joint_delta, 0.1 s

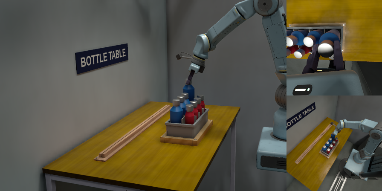R joints -34 13 -47 119 23 39 125, 517 -28 222, 40 7 -91, 18 -98 0, 32. Torso joints 541. Base. Camera 89 1539 515, 38 -90 -22, -92 -38 -4

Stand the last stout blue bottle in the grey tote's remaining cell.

R547528544533593449432468 B500500500
